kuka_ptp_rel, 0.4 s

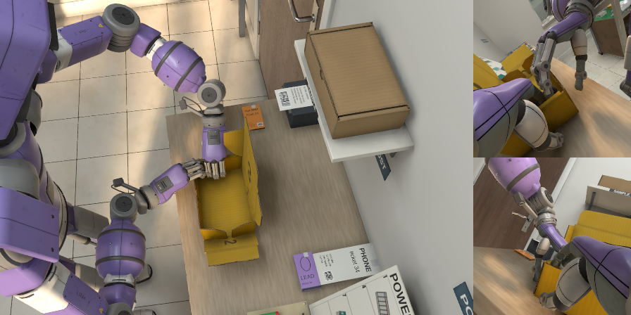R joints 35 27 -85 112 -53 -57 95, 353 84 44, 54 38 -76, 74 23 64, 43, tips 15 22 124, 20 88 125, 4 72 125, -12 72 121. L joints 74 45 -89 85 -62 49 100, 415 107 18, -1 -13 -99, 12 98 -13, 29, tips 15 -25 125, 21 -69 125, 4 -69 125, -12 -69 121. Torso joints 512. Base. Camera 392 -522 1214, 7 47 -88, 98 -18 -2

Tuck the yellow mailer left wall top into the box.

R: PTP_REL {A1 0.29, A2 1.05, A3 0.46, A4 3.23, A5 1.63, A6 -1.20, A7 -2.20}
R: GRIP(20.0)
L: PTP_REL {A1 0.03, A2 0.29, A3 -0.13, A4 0.66, A5 -0.26, A6 -0.32, A7 0.34}
L: GRIP(30.4)
